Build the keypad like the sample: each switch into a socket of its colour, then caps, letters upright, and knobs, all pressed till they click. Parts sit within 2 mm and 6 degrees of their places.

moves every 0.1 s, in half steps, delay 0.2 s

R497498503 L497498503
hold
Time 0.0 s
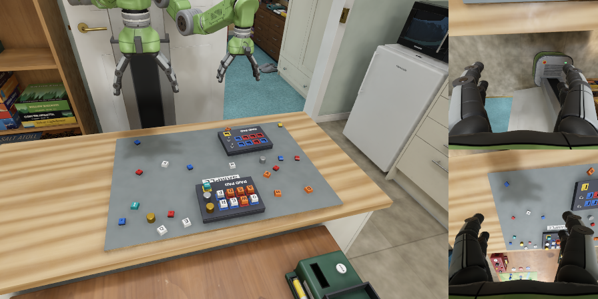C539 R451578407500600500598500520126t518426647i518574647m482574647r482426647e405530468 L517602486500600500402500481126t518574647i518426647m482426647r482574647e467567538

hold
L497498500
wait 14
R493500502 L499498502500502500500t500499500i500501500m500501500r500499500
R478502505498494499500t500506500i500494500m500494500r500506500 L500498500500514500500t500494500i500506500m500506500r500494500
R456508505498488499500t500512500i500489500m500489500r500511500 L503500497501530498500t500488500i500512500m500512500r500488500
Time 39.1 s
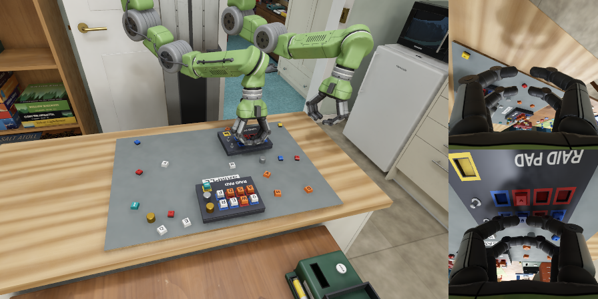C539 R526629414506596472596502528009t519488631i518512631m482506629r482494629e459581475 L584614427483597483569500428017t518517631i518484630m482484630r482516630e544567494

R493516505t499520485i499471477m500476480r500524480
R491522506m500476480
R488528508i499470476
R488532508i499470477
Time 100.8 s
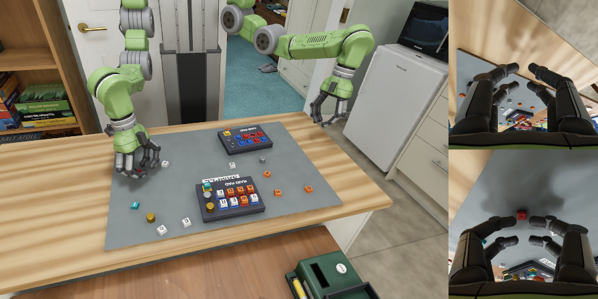C539 R446633382519598491545499589018t519483631i518517631m482517631r482484631e428587463 L587615431483597483569500428014t518515647i518485646m482485646r482515647e544569496

hold
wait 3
R500500500t500505500i500495500m500495500r500505500
hold
Rt500505500i500495500m500495500r500505500
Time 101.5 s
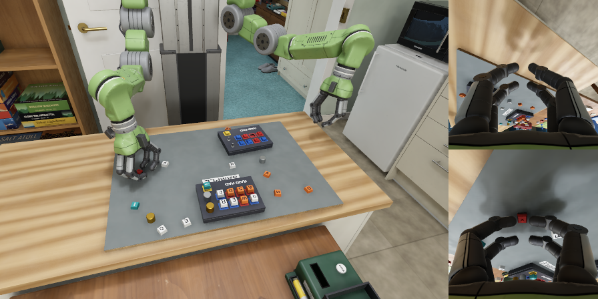C539 R446634382518598491545500589018t519483631i518516631m482517631r482484631e428587463 L587615431483597483569500428014t518515647i518485646m482485646r482515647e544569496

Rt500503500i500495500m500495500r500505500
Rt500498500i500499500m500495500r500505500
Rm500495500r500505500
Ri500500499m500495500r500505500
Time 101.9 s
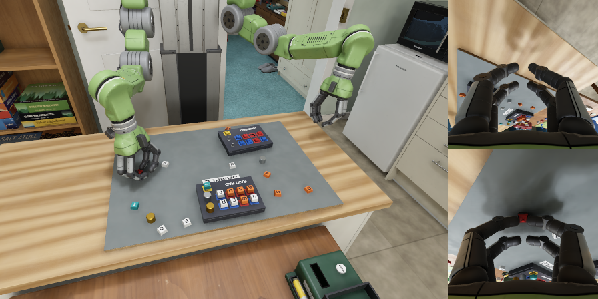C539 R446634382518598491545500589009t519487631i518512632m482510631r482490631e428587463 L587615431483597483569500428014t519515647i518485646m482485646r482515647e544569496

Rt500503499i500495498m500497498r500502498
Rt500507498i500491496m500494496r500506496
R498496502t500501500i500499500m500497500r500503500
R500488502t500504498i500495497m500495498r500505498
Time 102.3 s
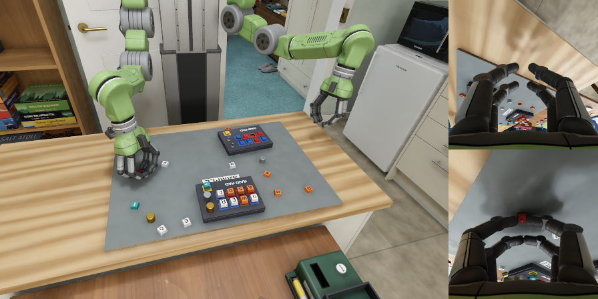C539 R446634382518598491545500589009t519486631i518511631m482507631r482493631e428587463 L587615431483597483569500428014t518515647i518485646m482485646r482515647e544569496

R507478505500498500500t500507496i500490494m500490495r500509495
R529472518500492500500t500510493i500485490m500486490r500514490
R557470533500484500500t500510494m500487491
R584472549500478500500m500486491r500514491
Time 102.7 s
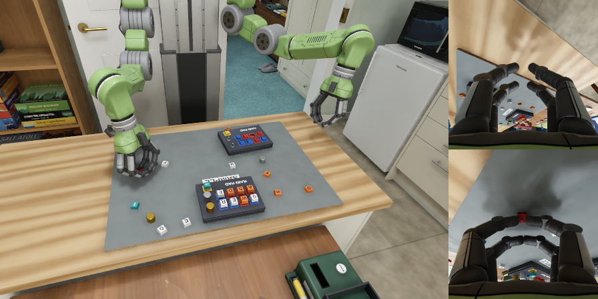C539 R448631383518598491544500590009t519487631i518511631m482506631r482494631e429586464 L586615431483597483569500428014t518515647i518485646m482485646r482515647e544569496

R605476559500472498500
R612482563500470498500
R614486565500470500500
R614488565502470500500
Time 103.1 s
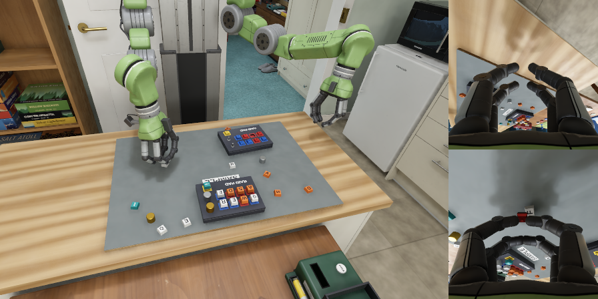C539 R467626393520598494528500596009t519487631i518511631m482506631r482494630e435586469 L587615431483597483569500428014t518515647i518485646m482485646r482515647e544569496

R614488565502470498500
R614492565500468498500
R614494565500468498500
R608494564500470498500
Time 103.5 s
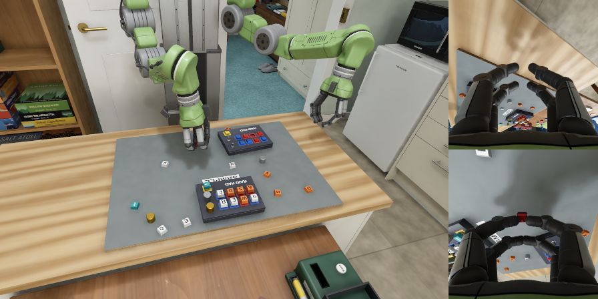C539 R492623407520598499506500600009t519487631i518511631m482506631r482494630e443585471 L587615431483597483569500428014t519515647i518485646m482485646r482515647e544569496

R604496561500472498500
R593500555500474498500
R584500549500478498500
R571502542500480498500
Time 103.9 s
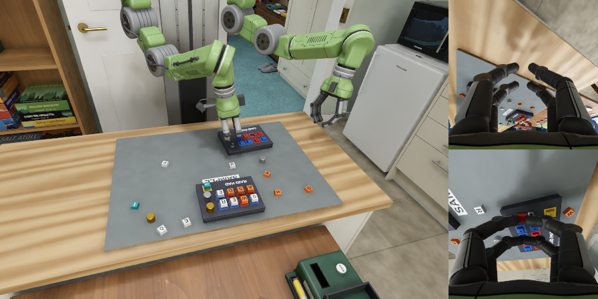C539 R516623421519598503483500599009t519487631i518511631m482506631r482494630e453583472 L587615431483597483569500428014t518515647i518485646m482485646r482515647e544569496

R559504534500484498500
R542508524500488498500
R527510518500492498500
R512510511
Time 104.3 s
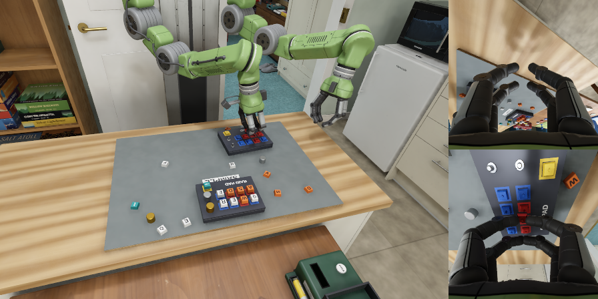C539 R531624429519598506470500595009t519487631i518511631m482506631r482494630e460581472 L587615431483597483569500428014t518515647i518485646m482485646r482515647e544569496

R503510505
R498506502500500498500
hold
hold
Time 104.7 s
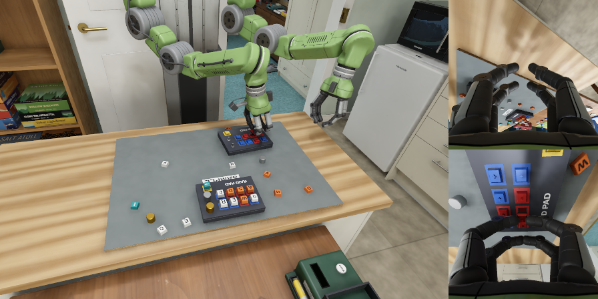C539 R534627431519598507468499595009t519487631i518511631m482506631r482494630e461582472 L587615431483597483569500428014t518515647i518485646m482485646r482515647e544569496

hold
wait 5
R498496502
hold
R496498501
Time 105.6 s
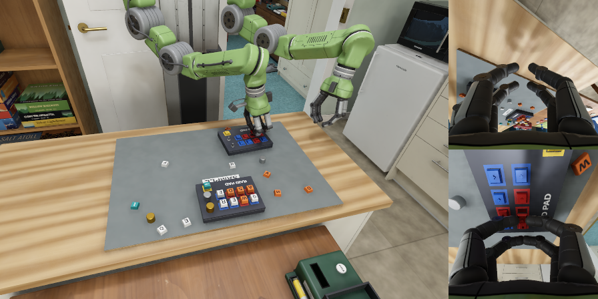C539 R534626431520598507467500595009t519487631i518511631m482506631r482494630e461582472 L587615431483597483569500428014t518515647i518485646m482485646r482515647e544569496

hold
R498498502
hold
R497502504500496498500
R495506503503494496500
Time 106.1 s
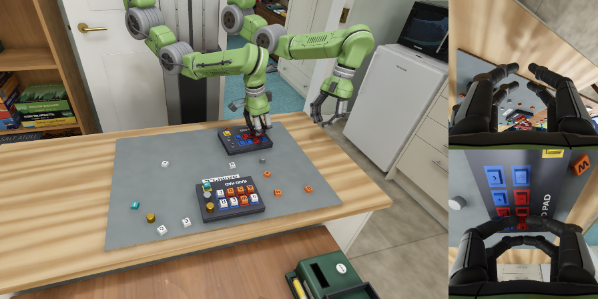C539 R533626431520598507467500595009t519487631i518511631m482506631r482494630e461582472 L587615431483597483569500428014t518515647i518485646m482485646r482515647e544569496

R495506503503496496500
R498502502
hold
hold
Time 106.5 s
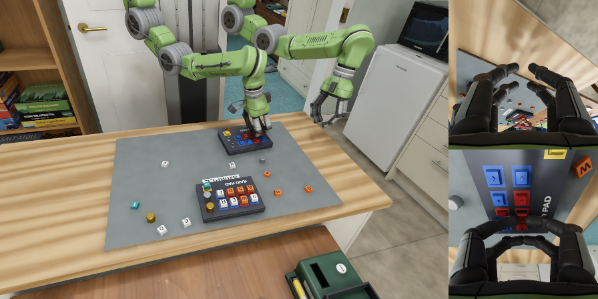C539 R533628431521597509465499594009t519487631i518511631m482506631r482494630e460582472 L587615431483597483569500428014t519515647i518485646m482485646r482515647e544569496

hold
R498498502496502499500
R500498502492504498500
R500502502
R498506502
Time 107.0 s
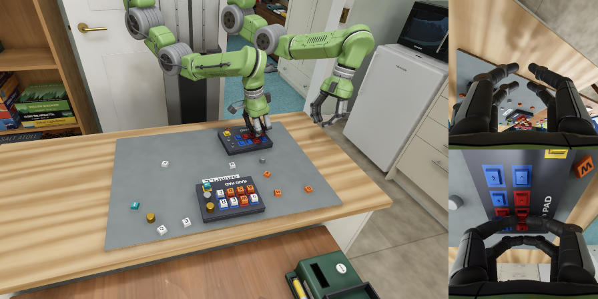C539 R533627431522597506466502594009t519487631i518511631m482506631r482494630e459583473 L587615431483597483569500428014t518515647i518485646m482485646r482515647e544569496

R498508500
R498508500
hold
R498500502
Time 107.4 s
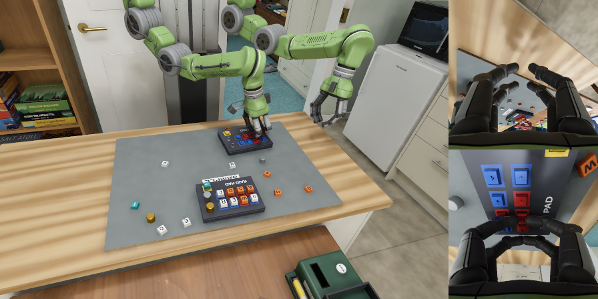C539 R534629431522597506466502594009t519487631i518511631m482506631r482494630e459584473 L587615431483597483569500428014t518515647i518485646m482485646r482515647e544569496

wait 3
Rt500505497i501492496m500493496r500508496
Rt500499500i500499500m500499500r500501500
Ri500501500m500501500r500499500
Rt500498500i500502500m500502500r500498500
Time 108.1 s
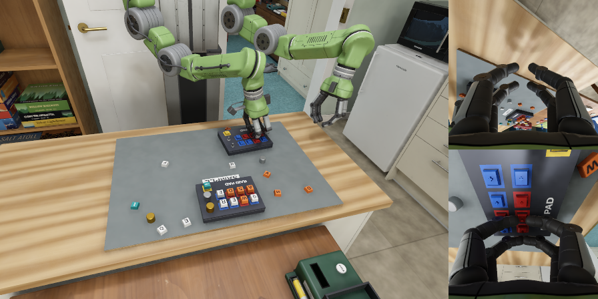C539 R533629431522597505466502594009t519487631i518511631m482506631r482494631e459584473 L587615431483597483569500428014t518515647i518485646m482485646r482515647e544569496

Rt500497500i500503500m500502499r500498499
Rt500496500i500504500m500503499r500497499
Rt500495501i500502500m500503500r500497500
Rt500495501
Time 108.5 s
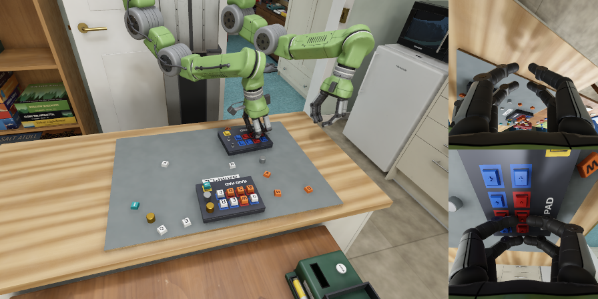C539 R533629431522597505466502594012t519486630i518513631m482508631r482492631e459584473 L587615431483597483569500428014t518515647i518485646m482485646r482515647e544569496

Rt500495501
hold
Rt500496502
hold
R498498500
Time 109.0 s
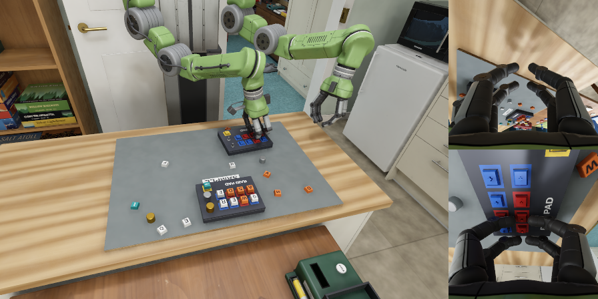C539 R533629431522597505466502594018t519481630i518515631m482510631r482489631e459584473 L587615431483597483569500428014t518515647i518485646m482485646r482515647e544569496

R498494500502500500500
R498490500504498501500
R500488500504498501500t500499501
Rt500504500m500504500r500496500
R498494502t500506499
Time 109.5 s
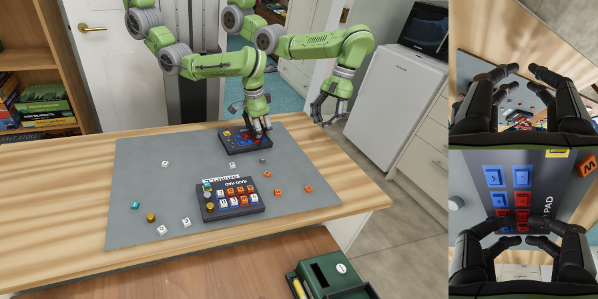C539 R534628431521597507466500594020t519479632i518515631m482510631r482489631e460583472 L587615431483597483569500428014t518515647i518485646m482485646r482515647e544569496

hold
R498498502i500500499
Rt499502499
hold
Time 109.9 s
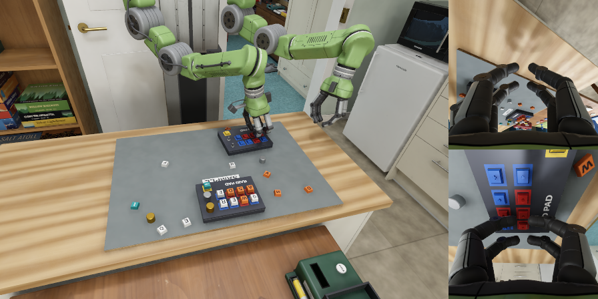C539 R534627431521597508466500594014t518485631i518515631m482514631r482486631e460582472 L587615431483597483569500428014t519515647i518485646m482485646r482515647e544569496

Rt500503500i500497500m500497500r500503500
R498500502t500505500i500495500m500495500r500505500
Rm500495500r500505500
R498500502t500504500i500495500m500495500r500505500
R498500502t500504500i500495500m500495500r500505500
Rt500504500i500495500m500495500r500505500
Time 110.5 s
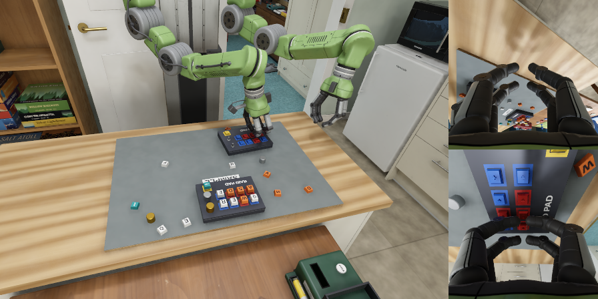C539 R534628431521597508466500594004t518490631i518510631m482509631r482491631e460582472 L587615431483597483569500428014t519515647i518485646m482485646r482515647e544569496

R498500502t500504500i500495500
R497508504t500502498i500496498m500495497r500504497
R495518505t500502497i500495497m500494496r500506496
R491524506
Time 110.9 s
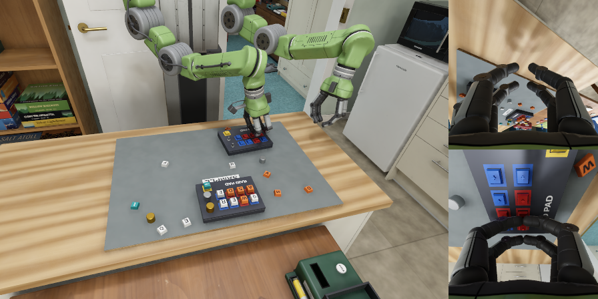C539 R534628431521597507466500594000t518493632i518507631m482506632r482493632e460583472 L587615431483597483569500428014t518515647i518485646m482485646r482515647e544569496

R489530506
R489530506t500505498i500498501r500505497
R487532506t500504499i500496501
hold
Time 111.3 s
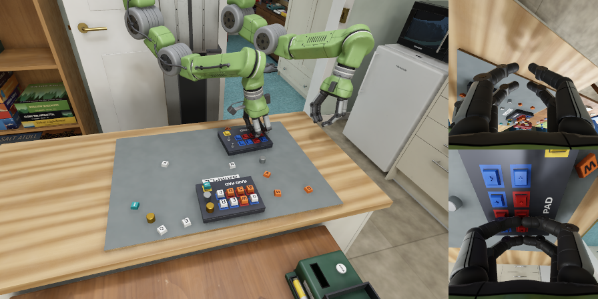C539 R533629431522597506466502594000t518491629i518506627m482506631r482494631e459583473 L587615432483597483569500428014t519515647i518485646m482485646r482515647e544569496

hold
R491520504
R494510501
R496502499
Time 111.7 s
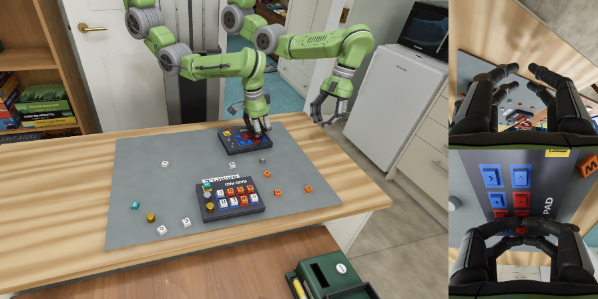C539 R533629431521598506466502594000t518490629i518506627m482506631r482494630e460583473 L587615431483597483569500428014t518515647i518485646m482485646r482515647e544569496

R498496498
Ri500496499
R498498500i500495498
hold
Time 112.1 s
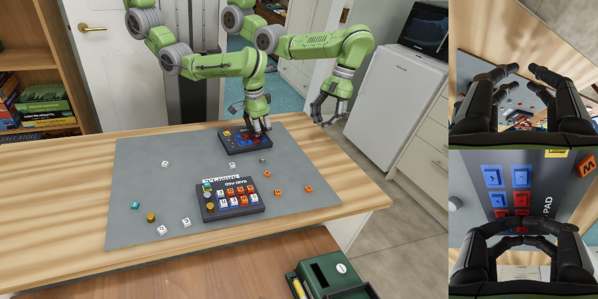C539 R533629431521598507466500594000t518492630i518506629m482506631r482494630e460583472 L587615431483597483569500428014t518515647i518485646m482485646r482515647e544569496

Rt500504498i500496499m500494496r500506496
Ri500495498m500493496r500507496
Rt500505498r500508496
Rt500505497i500494497m500492495 L496498499
Rt500502498i500499499m500496497r500503497 L491500484500492500500
Rt500495499i500506500m500505499r500495499 L486500467500480500500
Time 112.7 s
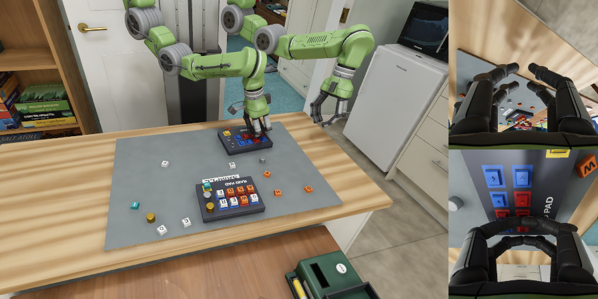C539 R533628431521597507466500594000t518493630i518505629m482506630r482494630e460583472 L587615431483597483569500428014t519515647i518485646m482485646r482515647e544569496

Rt500491501i500511502m500510500r500490500 L477502440498466502500
R498496500i500511502m500510501r500490501 L469504419498454502500
R494484499t500495501r500493501 L463504399496444501500
R486472497500502500500 L458506390496438501500
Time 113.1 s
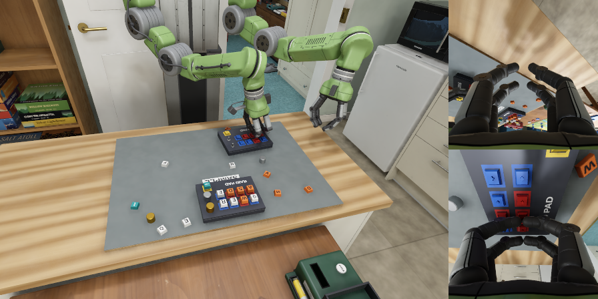C539 R533629431521597508466500594009t518487630i518511630m482511630r482488630e460583472 L583616421485597480582500442014t518515647i518485646m482485646r482515647e544572491

R458470488500506500500 L457508388496436501500
R425472477500510500500 L458510390494438499500
R398476468502514500500 L459512394494440499500
R385480463502516500500 L460514403494442499500
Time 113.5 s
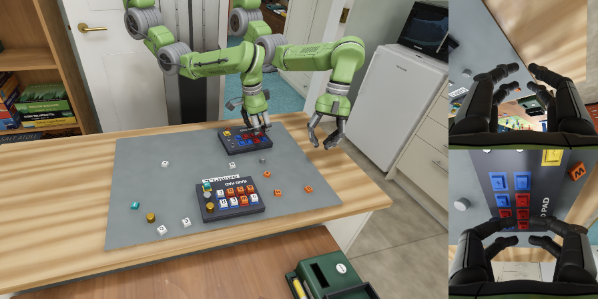C539 R528623428522597507469500595017t518483631i518517631m482516631r482483631e455583473 L576618397495596474599501483014t518515647i518485646m482485646r482515647e542574479

R379484462500516500500 L466518414494448499500
R379488462500516500500 L470520425494454499500
R379490460500516502500 L475522438496464499500
R379490460502516502500 L481524453496472497500
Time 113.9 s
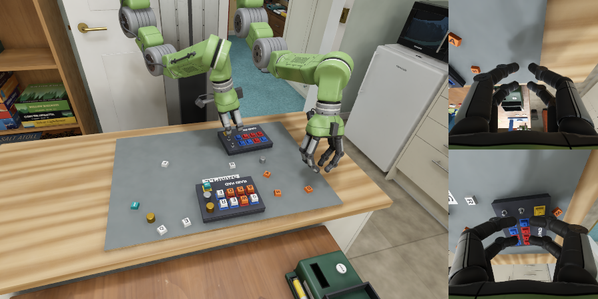C539 R503619420523597504480500598017t518483631i518517631m482516631r482483631e442585475 L568622377507596472597500524014t518515647i518485646m482485646r482515647e539572466

R379492460502516500500 L489524473498482498500
R377494462500516500500 L494524489498490500500
R377494462500518502500 L497518495
R379494462500518502500 L498512502
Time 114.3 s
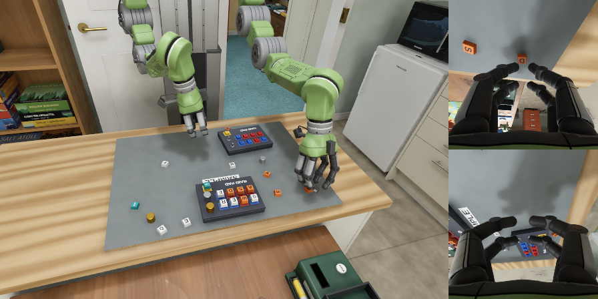C539 R478617411524597502492500600017t518483631i518517631m482516631r482483631e433584477 L565627368513595473591500541014t518515647i518485646m482485646r482515647e537570460

R379494460500516502500 L500504502
R377496460500516502500
R379496460500516502500
R381496463500516502500
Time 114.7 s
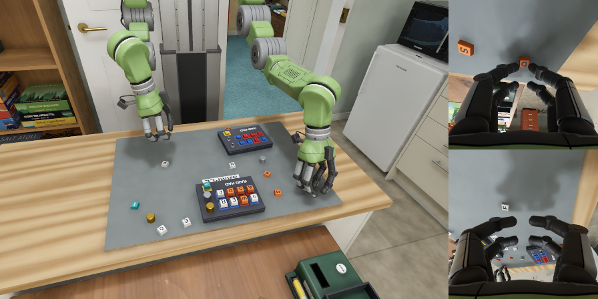C539 R452616403524597499504500600017t518483631i518517631m482516631r482483631e427582475 L565630367513595472591500542014t518515647i518485646m482485646r482515647e537570460

R385496463500516502500
R392496467500516502500
R404496469500514502500
R414498473500512502500
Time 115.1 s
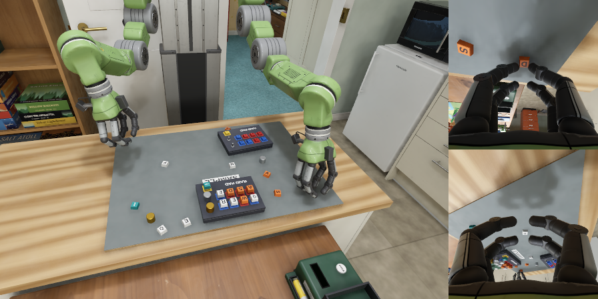C539 R427615394524597496516500599017t518483631i518517631m482516631r482483631e420579468 L565630367513595472591500542014t518515647i518485646m482485646r482515647e537570460

R427498478500510502500
R440496482498508502500
R456496487498506500500
R467498492500506500500
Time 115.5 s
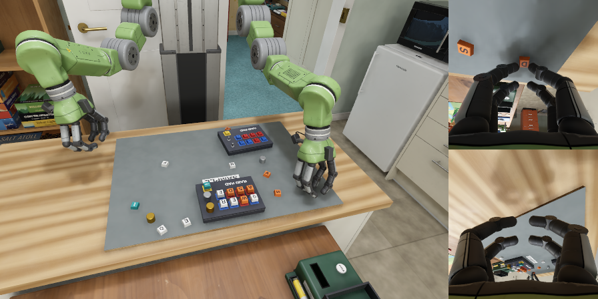C539 R410615388524597495524499597017t518483631i518517631m482516631r482483631e414577463 L565630367513595472591500542014t518515647i518485646m482485646r482515647e537570460

R478498496
R488498498
R494498501
hold
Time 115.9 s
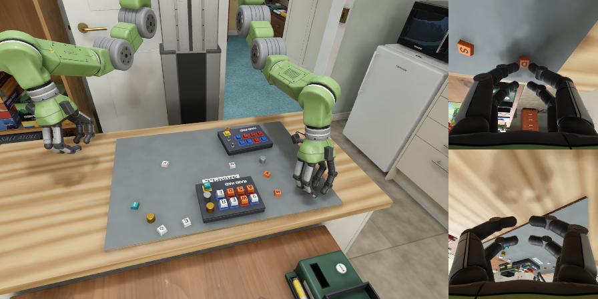C539 R403615386524597494527499596017t518483631i518517631m482516631r482483631e412576460 L565630367513595472591500542014t519515647i518485646m482485646r482515647e537570460

hold
R502498502
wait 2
R502498502
R504498503
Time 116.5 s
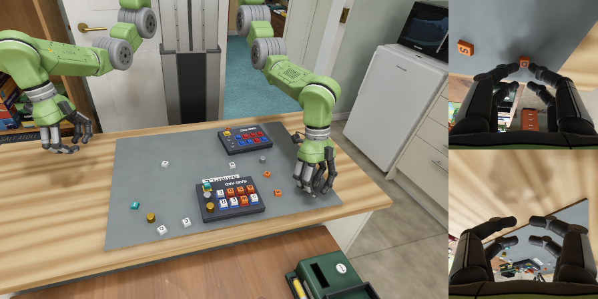C539 R403615386523597494527500596017t518483631i518517631m482516631r482483631e412576460 L565630367513595472591500542014t518515647i518485646m482485646r482515647e537570460

hold
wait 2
L499500504500502500500t500494500i500505500m500504500r500495500
L499500506500504500500
Lt500494500m500504500r500495500
